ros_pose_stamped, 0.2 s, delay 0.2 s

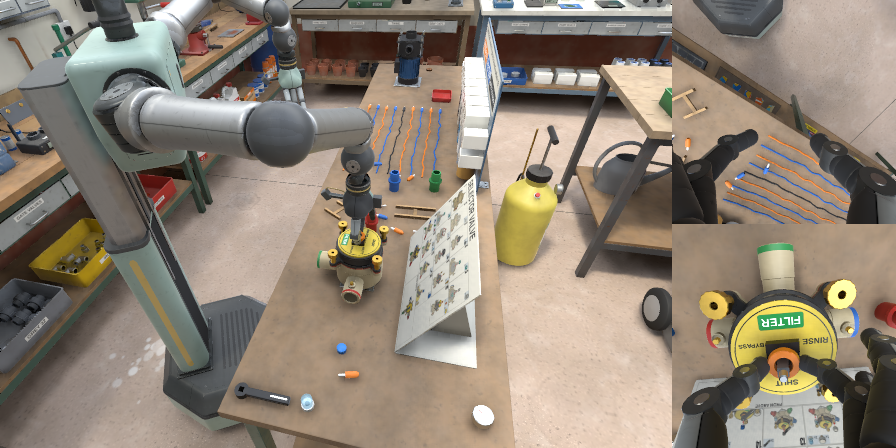R 503 -288 173, 1 1 -100, 50 86 1, 25, tips 0 -22 145, 23 78 145, 0 20 146, -23 79 145. L 455 302 285, 0 1 -100, -1 100 1, 50, tips 0 35 145, 23 -103 129, 0 -33 147, -23 -100 131. Base. Camera 270 -1000 857, 18 74 -65, 96 -27 -5
right_pose: {position: {x: 0.5026, y: -0.2879, z: 0.1728}, orientation: {x: 0.260, y: 0.966, z: 0.007, w: 0.002}}
right_gripper: {position: 0.0248}
right_thumb: {thumb_x: 0.0000, thumb_y: -0.0223, thumb_z: 0.1446}
right_index: {index_x: 0.0230, index_y: 0.0779, index_z: 0.1448}
right_middle: {middle_x: 0.0000, middle_y: 0.0201, middle_z: 0.1459}
right_ring: {ring_x: -0.0230, ring_y: 0.0785, ring_z: 0.1452}
left_pose: {position: {x: 0.4548, y: 0.3021, z: 0.2854}, orientation: {x: -0.003, y: 1.000, z: 0.003, w: 0.001}}
left_gripper: {position: 0.0495}
left_thumb: {thumb_x: 0.0000, thumb_y: 0.0346, thumb_z: 0.1450}
left_index: {index_x: 0.0230, index_y: -0.1031, index_z: 0.1287}
left_middle: {middle_x: 0.0000, middle_y: -0.0327, middle_z: 0.1466}
left_ring: {ring_x: -0.0230, ring_y: -0.1003, ring_z: 0.1313}
base: {forward: 0.0000, left: 0.0000, turn_left: 0.000}

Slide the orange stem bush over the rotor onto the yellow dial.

right_pose: {position: {x: 0.5025, y: -0.2880, z: 0.1729}, orientation: {x: 0.260, y: 0.966, z: 0.007, w: 0.002}}
right_gripper: {position: 0.0283}
right_thumb: {thumb_x: 0.0000, thumb_y: -0.0244, thumb_z: 0.1446}
right_index: {index_x: 0.0230, index_y: 0.0780, index_z: 0.1448}
right_middle: {middle_x: 0.0000, middle_y: 0.0228, middle_z: 0.1461}
right_ring: {ring_x: -0.0230, ring_y: 0.0784, ring_z: 0.1453}
left_pose: {position: {x: 0.4548, y: 0.3020, z: 0.2854}, orientation: {x: -0.003, y: 1.000, z: 0.003, w: 0.002}}
left_gripper: {position: 0.0498}
left_thumb: {thumb_x: 0.0000, thumb_y: 0.0349, thumb_z: 0.1450}
left_index: {index_x: 0.0230, index_y: -0.1030, index_z: 0.1287}
left_middle: {middle_x: 0.0000, middle_y: -0.0325, middle_z: 0.1466}
left_ring: {ring_x: -0.0230, ring_y: -0.1033, ring_z: 0.1284}
base: {forward: 0.0000, left: 0.0001, turn_left: 0.000}
